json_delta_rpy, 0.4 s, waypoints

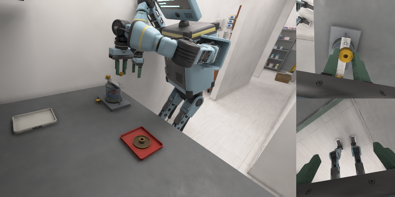R 358 -72 118, 0 0 -100, 0 -100 0, 110. L 543 183 216, 0 0 -100, 97 24 0, 27. Base. Camera 737 904 461, -41 -79 -46, -91 40 12

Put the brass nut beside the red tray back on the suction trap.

{"right": {"position": {"x": 0.0, "y": 0.5, "z": 0.2}}, "left": {"position": {"x": -0.3, "y": -1.6, "z": -6.1}, "rotation": {"roll": -0.2, "pitch": -0.2, "yaw": 0.6}, "grip": 0.00}, "base": {"forward": 0.2, "left": 0.3, "turn_left": 0.0}}
